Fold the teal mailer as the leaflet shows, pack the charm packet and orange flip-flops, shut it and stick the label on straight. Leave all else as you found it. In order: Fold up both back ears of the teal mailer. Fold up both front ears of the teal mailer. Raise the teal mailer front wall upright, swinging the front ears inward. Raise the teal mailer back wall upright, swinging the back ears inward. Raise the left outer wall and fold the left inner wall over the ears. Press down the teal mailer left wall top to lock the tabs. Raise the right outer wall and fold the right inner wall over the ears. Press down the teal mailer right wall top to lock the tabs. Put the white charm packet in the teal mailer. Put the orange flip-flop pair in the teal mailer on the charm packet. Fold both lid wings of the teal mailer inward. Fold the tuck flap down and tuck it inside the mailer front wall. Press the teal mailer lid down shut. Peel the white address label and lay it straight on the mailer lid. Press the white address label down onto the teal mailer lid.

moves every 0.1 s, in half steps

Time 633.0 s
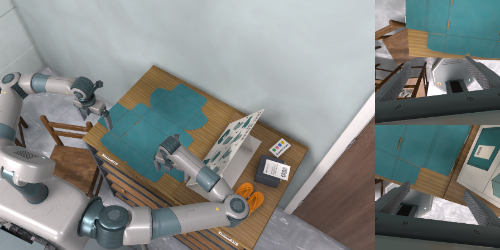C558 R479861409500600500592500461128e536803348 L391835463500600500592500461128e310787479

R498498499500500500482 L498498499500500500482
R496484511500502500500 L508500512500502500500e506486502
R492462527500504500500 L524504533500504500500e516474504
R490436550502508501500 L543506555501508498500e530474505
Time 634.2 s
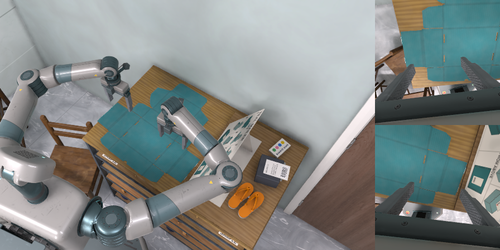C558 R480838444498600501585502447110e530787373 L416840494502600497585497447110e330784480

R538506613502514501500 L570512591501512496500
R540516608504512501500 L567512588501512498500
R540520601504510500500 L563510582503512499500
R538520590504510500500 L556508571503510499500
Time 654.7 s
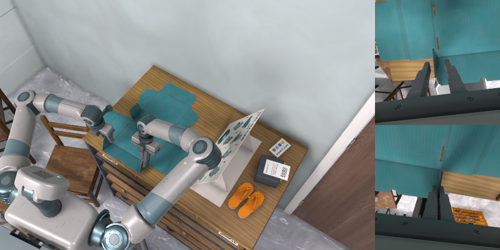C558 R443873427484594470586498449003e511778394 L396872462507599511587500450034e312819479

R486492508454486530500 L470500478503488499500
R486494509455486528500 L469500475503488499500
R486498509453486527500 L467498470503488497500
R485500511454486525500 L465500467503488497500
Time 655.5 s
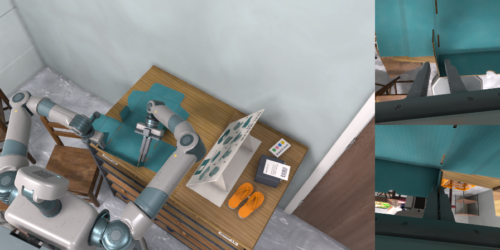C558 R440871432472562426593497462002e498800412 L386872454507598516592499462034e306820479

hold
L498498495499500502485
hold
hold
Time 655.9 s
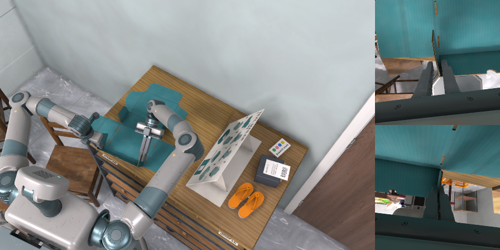C558 R440871432472560425593498463002e497801412 L386872453507598516593500462019e306820479

hold
L499500497500500500480
hold
hold
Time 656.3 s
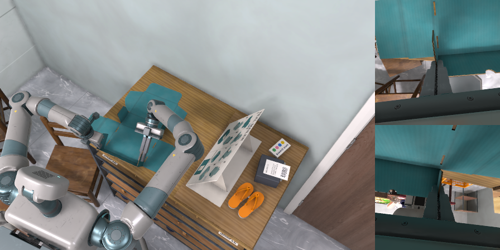C558 R439871432471560425593498463002e497801412 L386872453507599516593499462002e306820478

L497500501
hold
hold
R494508493499500504532
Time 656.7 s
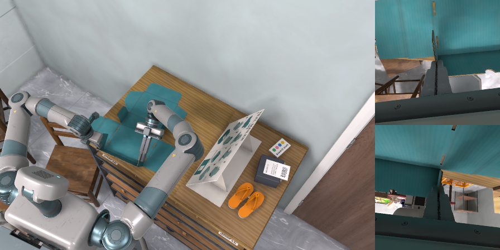C558 R439871432471560425593498463002e497801412 L386872453508599515592498462002e305820478

hold
hold
hold
R504496501502500501500 L498500499499498504500
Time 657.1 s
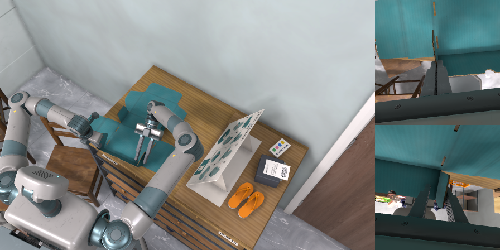C558 R438872432470559425593499463034e497802412 L386872453508598516592498462002e305820478

R513486522510500497500 L500502504488498510500
R524476550517500494500 L505504510473498515500
R534472579528500489500e479464511 L507506516461498519500
R542478597533500487500e471462515 L506510517456498520500e516504502
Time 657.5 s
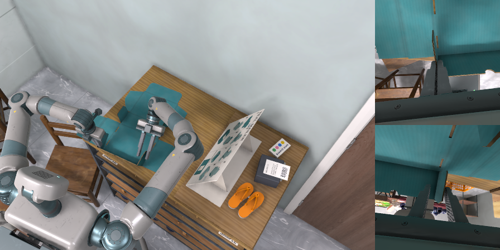C558 R442870438472565430593500463034e496799413 L386872455503600504593499462002e306820478

R548492610536500484500e465468519 L506514517455500521500e521498506
R548506615538500485500e464482521 L506518517458500520500e526490506
R548518615538500485500e464494522 L504520512469500514500e520492503
R543522605535500486500e465498523
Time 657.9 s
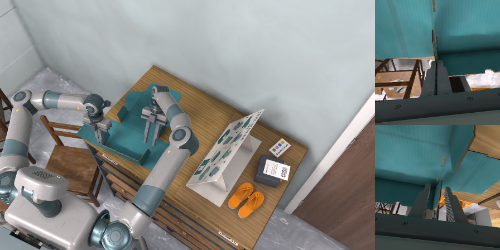C558 R449870457478580445593500463034e491795416 L388872458493598479593499463002e309817479

R530518572e475504514
R515510538513500494500
hold
R501502503503500499500
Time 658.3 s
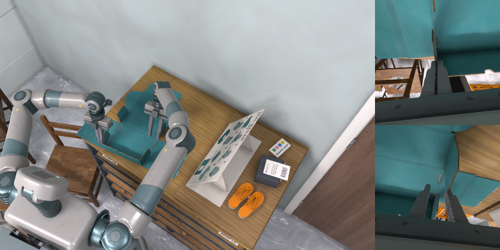C558 R453872466481586453593500463034e488795417 L388872458492597477593499463002e309817479

hold
hold
R518504531502502501500 L496520499499500504500
R537510559503506499500 L497520501496500505500
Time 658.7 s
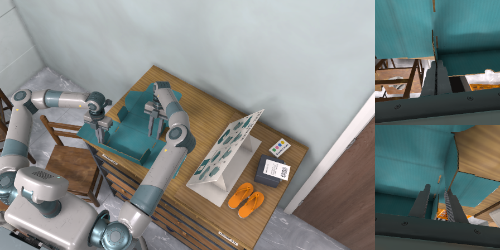C558 R454872466481587454593500462034e488795417 L388872458492597477593499463002e310817479

R546514576503508499500
R542514570501508498500 L497520501494502504500
R537510559501508498488 L496520500495502502500
R525506540
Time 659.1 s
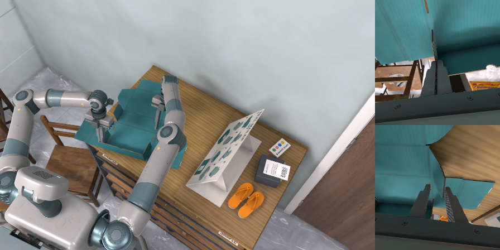C558 R461874478479587455591500458030e477804424 L388872459490596474593500463002e311817479

R515502523501502498470 L496520499497500503500
L497520501494500504500
L497520501492502503500
R518506498500502494500 L496520500492502505500
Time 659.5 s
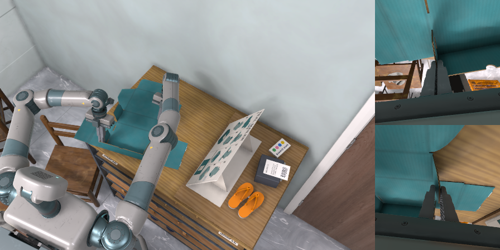C558 R460874482477586456591503458012e470808427 L389872459489595471593500464002e312818479

L496520500493502506500e506506500
R520502499507502488500 L497520503494502504500e502494501
R517498500515502482500 L496520505e502492501
R516494502523500479500 L498520506499500502500e502490501
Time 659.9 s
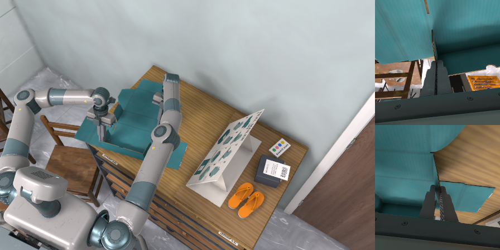C558 R460874481477588458591504458010e475805425 L389872460487594467593500464002e313816480

R518488505531502475500 L498520510
R517484506539502472500e575410450 L501520513504498501500
R516484508544502470500e568404445 L500520517503498503500
R512484507546502469500 L498520516503496503500
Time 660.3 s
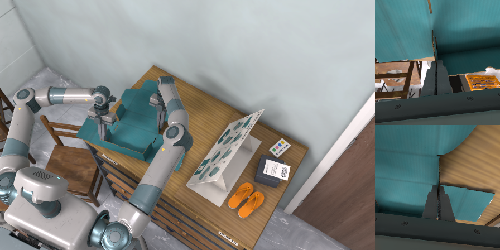C558 R460872482486596474592503460004e488793417 L390872462489593466593498464002e313815480

R507484505548500471500 L498520516
R503482503549500474500 L499520519505496504500
R501482503551500474500 L501518520
R499486502552500477500 L501518520507496505500
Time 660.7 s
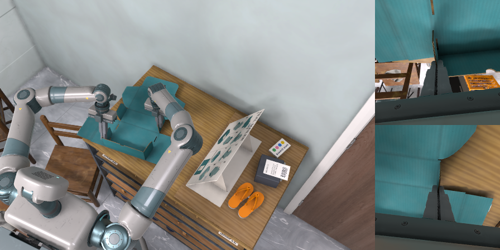C558 R460871482500600499592500462002e495780409 L390872464489593465594498466002e313815480

R497488501551500479500 L501518520507494505500
R496490500550500481500 L501518520
R495492496548500480500 L499518519
R492494486548500480500e511464472 L499518515507496505500
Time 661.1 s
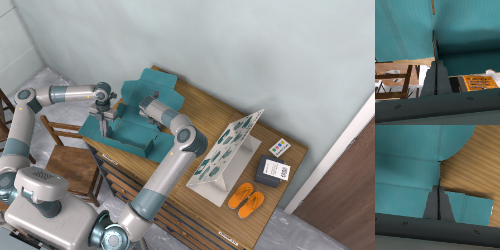C558 R460870482511596526593499463002e499771402 L391872466490593465595498467002e314815480

R489496479550502481500e517486479
R489498474550502483500
R487502473547500484500
R485504473546498486500
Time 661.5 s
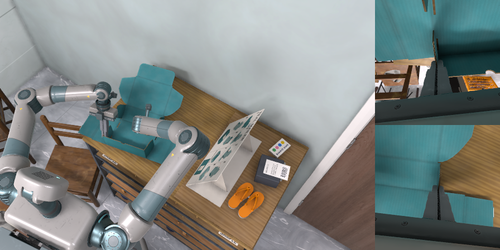C558 R459870479522583551593498462002e500770400 L391872467490593465595498468002e314815480

R485508473546498486500
R484508475546498486500
R484512475544500485500
R484514475544500485500
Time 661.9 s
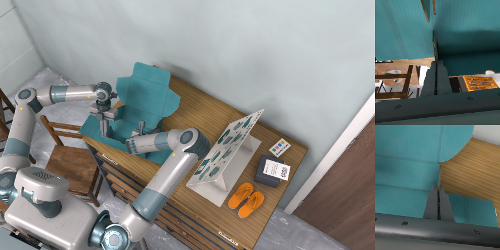C558 R458871476529566569593499462002e501778403 L391872467489593465595499467002e314815480

R483512478537498488500
R487508484524498494500
R488502491
hold
